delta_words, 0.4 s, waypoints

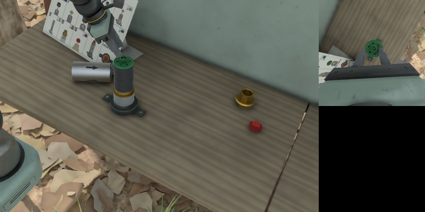R -85 717 962, 48 88 1, 1 1 -100, 40. Base. Camera 967, 4 71 70, 100 -6 0

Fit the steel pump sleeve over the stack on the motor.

R left 37 down 20 away 39 tipleft 7 open 40
